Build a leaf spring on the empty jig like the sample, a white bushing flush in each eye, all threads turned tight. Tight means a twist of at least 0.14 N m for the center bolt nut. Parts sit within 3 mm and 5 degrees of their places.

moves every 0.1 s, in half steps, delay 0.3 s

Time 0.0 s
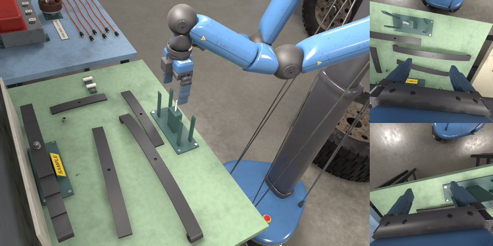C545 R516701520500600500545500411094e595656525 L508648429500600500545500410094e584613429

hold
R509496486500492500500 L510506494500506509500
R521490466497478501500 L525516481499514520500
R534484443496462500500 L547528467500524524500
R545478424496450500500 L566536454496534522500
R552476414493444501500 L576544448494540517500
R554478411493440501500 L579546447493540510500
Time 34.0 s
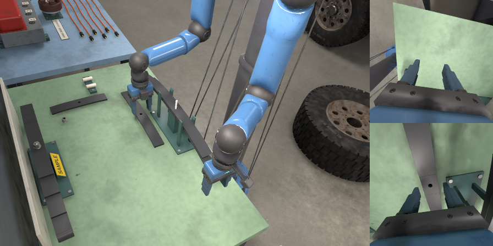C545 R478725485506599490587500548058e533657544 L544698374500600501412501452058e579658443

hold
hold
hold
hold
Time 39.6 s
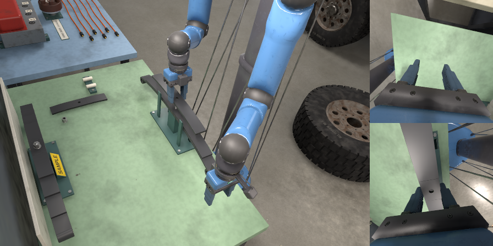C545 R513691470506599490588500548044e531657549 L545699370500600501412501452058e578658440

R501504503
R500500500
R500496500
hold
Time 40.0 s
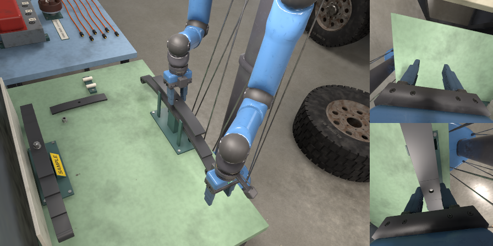C545 R513694470506599490588500548044e531657550 L545699370500600501412501452058e578658440

hold
hold
R502508501
R502522501
R502526501
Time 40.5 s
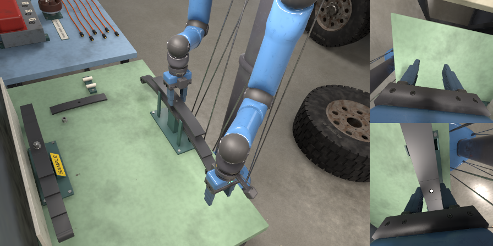C545 R513695470506599490588500548044e531657550 L545699370500600501412501452058e578658440

R500520500
R499512502
R500510500500502500514
hold
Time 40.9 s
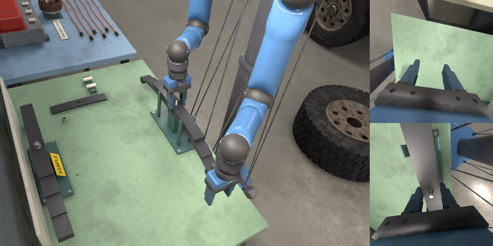C545 R513701470506599490588500548044e532657551 L545699370500600501412501452058e578658440

hold
hold
hold
hold
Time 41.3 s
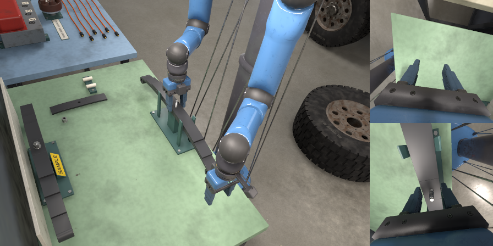C545 R513702470506599490588500548058e532657551 L545699370500600501412501452058e578658440

hold
hold
R497476501
R489452503500504500500
R465448511502514501500
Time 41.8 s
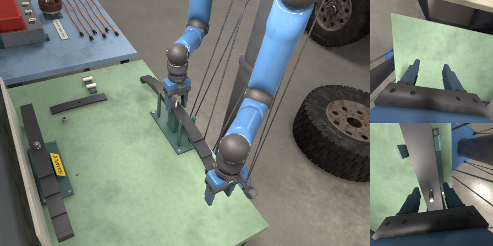C545 R513702470506599490588500547058e532657552 L545699370500600501412501452058e578658440

R436460518503524499500
R418484522503532499500
R410506525502536501500
R409516527504536502500
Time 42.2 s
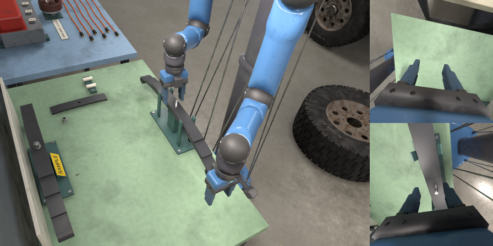C545 R505693472505599490592499538058e532657549 L545699370500600501412501452058e578658440

R409518527504536502500
R409520527502536501500
R409522527502536501500
R410522525502536501500
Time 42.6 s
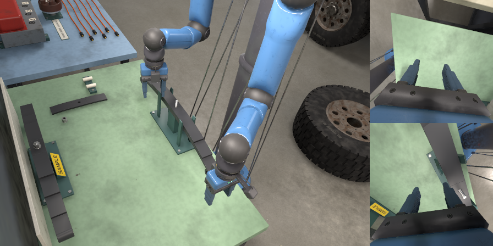C545 R488694477503600490599499515058e532657545 L545699370500600501412501452058e578658440

R410522525501536503500
R409524527503536504500
R410526525501536503500
R410528525501536503500
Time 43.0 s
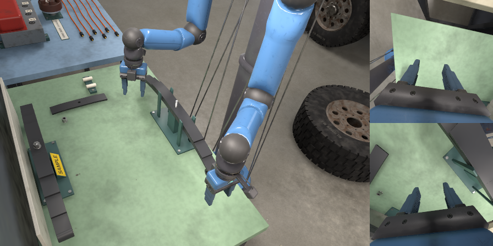C545 R465699483500600491599499484058e526658538 L545699370500600501412501452058e578658440

R412528526501536503500
R413530524499536502500
R413532524499536502500
R414534525501536503500
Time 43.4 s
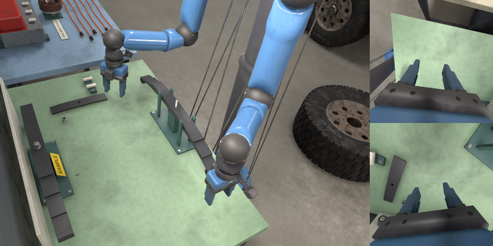C545 R448705488497600492592500461058e519657534 L545699370500600501412501452058e578658440

R414534525501536503500
R414534525499536502500
R415536523499536502500
R424540519498534504500
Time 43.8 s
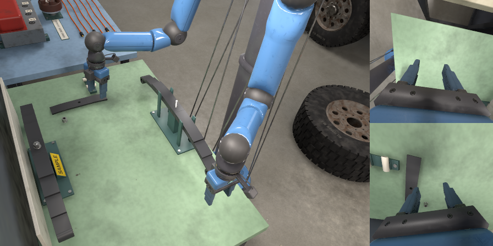C545 R429712494494600493578501438058e507655530 L545699370500600501412501452058e578658440

R437542517498532504500
R463540510499526502500
R486532504499518502500
R499520502499508502500
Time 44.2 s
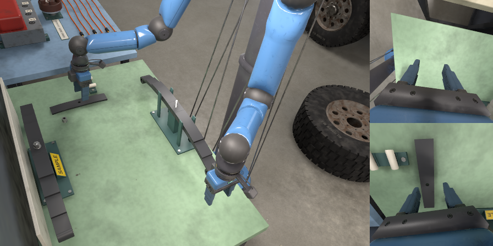C545 R410722499491599494556500417058e490648527 L545699370500600501412501452058e578658440

R500508500499502502500
hold
hold
hold
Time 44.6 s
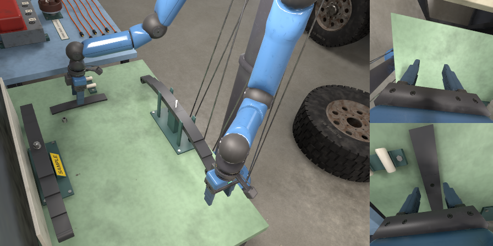C545 R408727500489599494549500413058e487647527 L545699370500600501412501452058e578658440

R502512496500502500500
R505524496
R504524497
R501520498
R501512498
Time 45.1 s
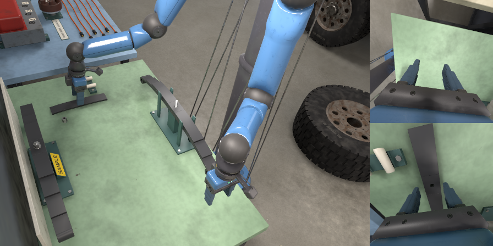C545 R408728499489599494549500413058e487647526 L545699370500600501412501452058e578658440

hold
hold
R502500501500500500479
hold
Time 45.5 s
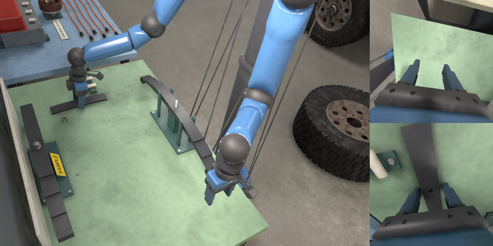C545 R408732499489599494549500413058e486646526 L545699370500600501412501452058e578658440

hold
hold
hold
hold
hold
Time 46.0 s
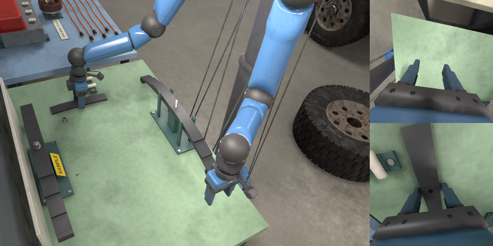C545 R408732499489599494549500413044e486646526 L545699370500600501412501452058e578658440

hold
R506478497500496500490
R518458491500490500500
R539450482500480500500
R560454475501470498500
R570460471503466499500
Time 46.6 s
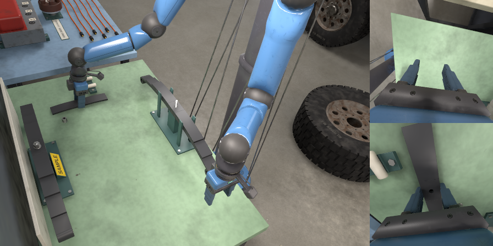C545 R409730498490599494551500414044e489648526 L544699370500600501412501452058e578658440

R570464469503466499500
R570468469501464498500
R568468470501464498500
R568468470501466498500
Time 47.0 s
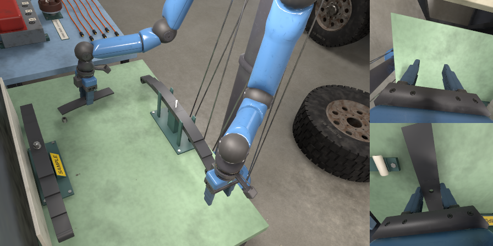C545 R423721493492599494569501427044e502653528 L545699370500600501412501452058e578658440

R569466468500466500500
R569466468498464499500
R570466469499464497500
R570468469501464498500
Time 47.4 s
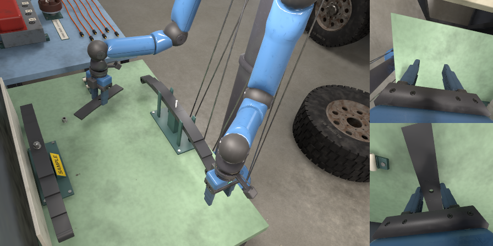C545 R436716487495600493584501446044e510655529 L544699370500600501412501452058e578658440

R568468470500466500500
R568468470498466499500
R570466471498464499500
R570466469498464499500
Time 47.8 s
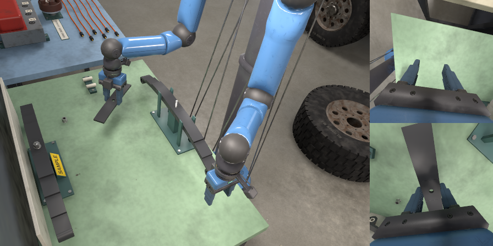C545 R452709480498600492596500471044e518657532 L545699370500600501412501452058e578658440

R570466469498466499500
R568466470498466499500
R570468469498464499500
R570468469496464498500
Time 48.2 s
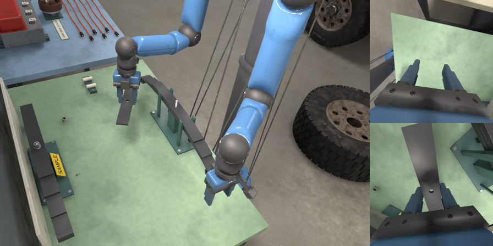C545 R467702474500600491600499498044e523657534 L545699370500600501412501452058e578658440

R573468473496466498500
R583468480497468501500
R592472492497470501500
R595480509496478498500
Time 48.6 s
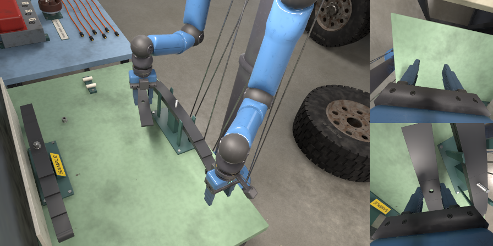C545 R484695466504599490596499528044e526658536 L545699370500600501412501452058e578658440

R590488523496486498500
R568494525
R543498521
R521498511
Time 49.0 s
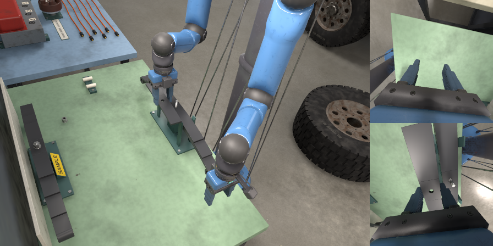C545 R502691465505599489589500545044e529658542 L545699370500600501412501452058e578658440

R507496504
hold
hold
hold
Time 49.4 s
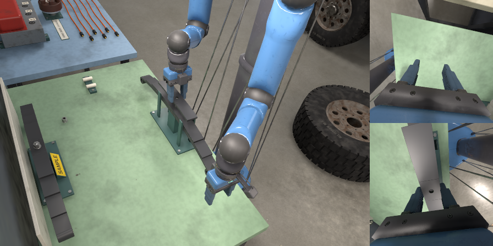C545 R513690470506599489588500548044e531657549 L545699370500600501412501452058e578658440

hold
hold
R500498500502498501500
R500502500
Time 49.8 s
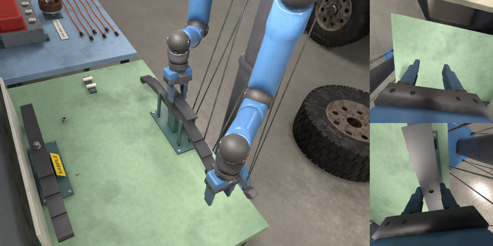C545 R513691470506599489588500548044e531657549 L545699370500600501412501452058e578658440

R500504500
R500506500
R500506500
R502506501
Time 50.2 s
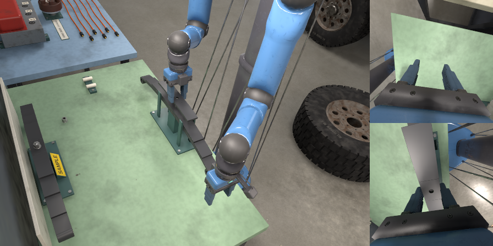C545 R513691470506599490587500549044e531657549 L545699370500600501412501452058e578658440

R502506501
R500506500
hold
hold
